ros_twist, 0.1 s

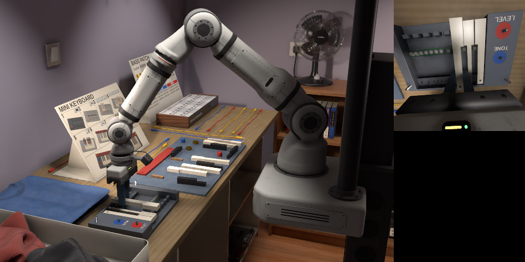R 558 208 56, 0 -1 -100, 0 100 -1, 15. Base. Camera -66 1389 718, 30 -90 -32, -95 -32 0

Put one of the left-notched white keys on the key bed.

twist: {linear: {x: -0.002, y: 0.004, z: -0.012}, angular: {x: 0.03, y: 0.03, z: 0.04}}
gripper: {position: 0.000}
cmd_vel: {linear: {x: 0.000, y: 0.000}, angular: {z: 0.00}}
